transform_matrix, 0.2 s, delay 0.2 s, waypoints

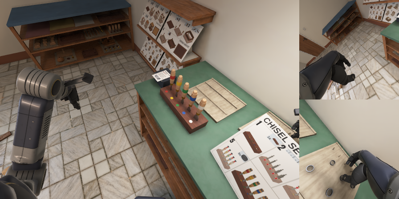R 455 -661 109, 1 0 -100, 76 -65 0, 34, tips 15 22 124, 23 71 125, 6 71 125, -10 40 66, -21 39 59. L 460 307 272, 0 0 -100, -91 -42 0, 17, tips 15 -25 125, 15 -69 126, 6 -43 74, -10 -41 66, -21 -39 59. Base. Camera 110 2 715, 65 3 -76, 4 -100 0
right matrix: 0.652 0.758 0.005 0.455 0.758 -0.652 0.003 -0.661 0.006 0.002 -1.000 0.109; gripper: 0.034; thumb: 0.015 0.022 0.124; index: 0.023 0.071 0.125; middle: 0.006 0.071 0.125; ring: -0.010 0.040 0.066; little: -0.021 0.039 0.059
left matrix: 0.420 -0.908 0.001 0.460 -0.908 -0.420 -0.001 0.307 0.001 -0.001 -1.000 0.272; gripper: 0.017; thumb: 0.015 -0.025 0.125; index: 0.015 -0.069 0.126; middle: 0.006 -0.043 0.074; ring: -0.010 -0.041 0.066; little: -0.021 -0.039 0.059
base: 0.000 0.000 0.000

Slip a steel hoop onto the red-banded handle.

right matrix: 0.650 0.760 0.003 0.427 0.760 -0.650 -0.001 -0.681 0.001 0.003 -1.000 0.069
left matrix: 0.420 -0.908 0.001 0.460 -0.908 -0.420 -0.001 0.307 0.002 -0.001 -1.000 0.272; thumb: 0.015 -0.024 0.124; index: 0.015 -0.070 0.125; ring: -0.010 -0.041 0.065
